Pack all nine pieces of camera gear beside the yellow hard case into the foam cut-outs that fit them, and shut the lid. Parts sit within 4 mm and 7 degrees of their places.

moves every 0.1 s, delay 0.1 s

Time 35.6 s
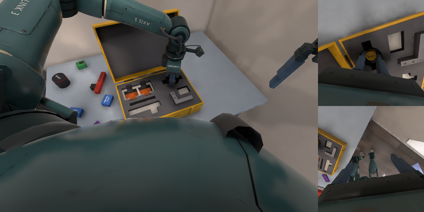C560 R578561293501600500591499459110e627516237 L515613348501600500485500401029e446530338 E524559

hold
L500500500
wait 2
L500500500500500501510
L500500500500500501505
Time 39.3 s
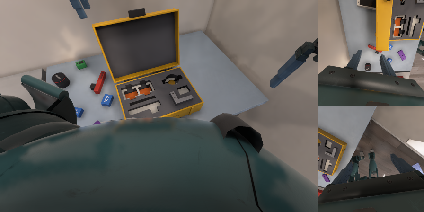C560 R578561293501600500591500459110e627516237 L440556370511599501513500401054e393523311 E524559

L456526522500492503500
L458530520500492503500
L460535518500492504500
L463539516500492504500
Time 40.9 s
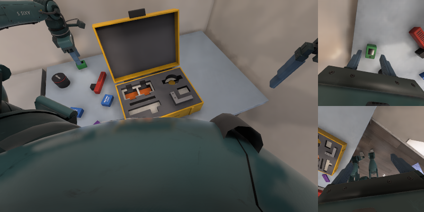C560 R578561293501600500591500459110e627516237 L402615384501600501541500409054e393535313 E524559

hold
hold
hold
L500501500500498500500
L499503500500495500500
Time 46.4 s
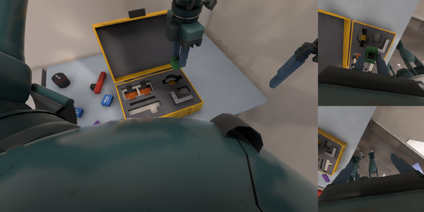C560 R578561293501600500591499459110e627516237 L519578336501600500539500408031e444512334 E524559

L515545495
L508538498
L503528500500501499500
L501519500
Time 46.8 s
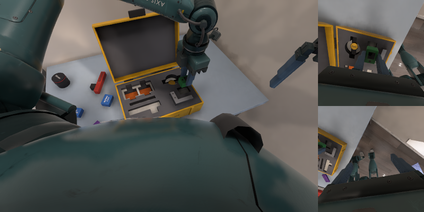C560 R578561293501600500591499459110e627516237 L526597334501600500538500407031e454521336 E524559

L500512500
L500507500
L500504500
hold
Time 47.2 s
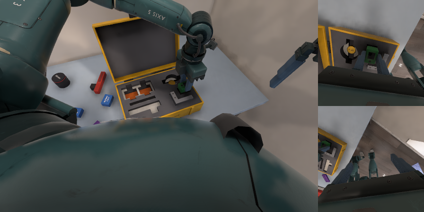C560 R578561293501600500591500459110e627516237 L526603334501600500537499407031e455524337 E524559

hold
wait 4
L500501501
L500502501
L499503501500500501500
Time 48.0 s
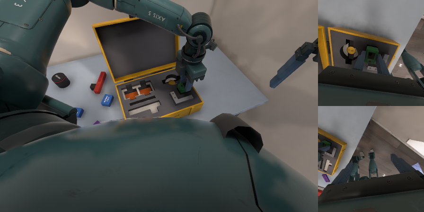C560 R578561293501600500591500459110e627516237 L526604334501600500537499407031e455525337 E524559

L500503500
L500504500
L500506500
L500507500
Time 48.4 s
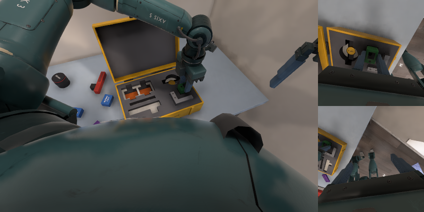C560 R578561293501600500591500459110e627516237 L526606334500600500537500407031e455525337 E524559

L500508500
L500506500
hold
hold
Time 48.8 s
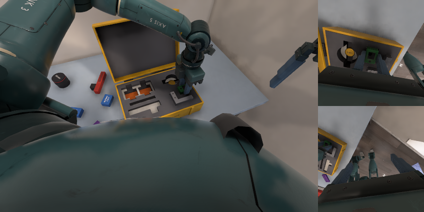C560 R578561293501600500591500459110e627516237 L526608334500600500537500407031e456527337 E524559

L500500500500500500510
L500500500500500500509
hold
hold
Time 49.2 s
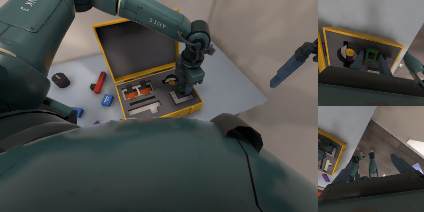C560 R578561293501600500591500459110e627516237 L526608334500600500537500407040e456527337 E524559

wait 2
L500493500
L500485500
L497477499500498500500e494484498
L492475497500495500500
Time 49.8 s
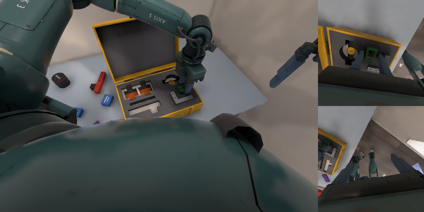C560 R578561293501600500591500459110e627516237 L526604334501600500537499407040e455526337 E524559

L484482493500491500500
L476493491500487500500
L472500490500484500500
L473502490500484500500
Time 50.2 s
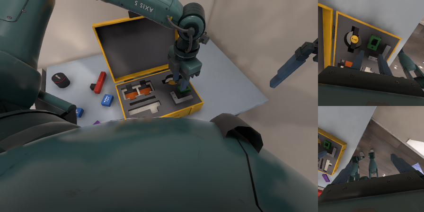C560 R578561293501600500591500459110e627516237 L520598332501600500548500412040e448520336 E524559

L477502490500486500500
L482502492500489500500
L487503495500493500500
L491503497500496501500
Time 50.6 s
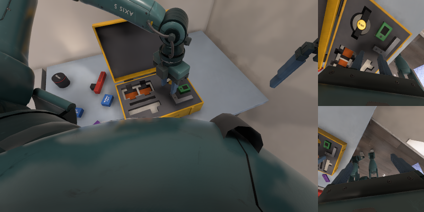C560 R578561293501600500591500459110e627516237 L509599327501600500566499425040e439519335 E524559

L496502499500498501500
hold
hold
B500500503
B500499513
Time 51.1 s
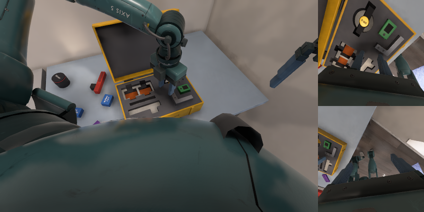C560 R578561293501600500591500459110e627516237 L508600327501600500568500427040e437519335 E524559

B502498526
B503496540
B504495552
L500500500 B505495561
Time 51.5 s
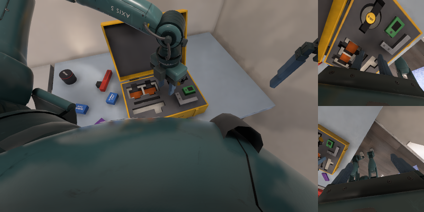C560 R578561293501600500591500459110e627516239 L508600327500600501568500427040e436519334 E524559

B505495568
B505494574
B506494577
B506494576
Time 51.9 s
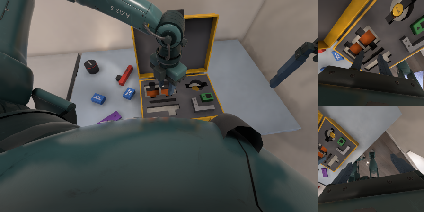C560 R578561293501600500591499459110e627516237 L508600327501600500568500427040e437519335 E524559

B506494573
B505494567
B504495559
B503496548
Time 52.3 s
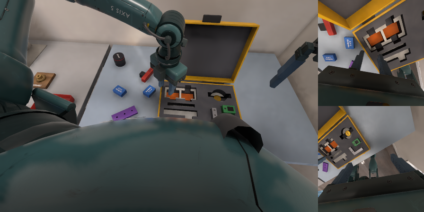C560 R578561293501600500591499459110e627516240 L508600327501600500568500427040e435519334 E524559

B503497536
B502498523
B501499510
hold
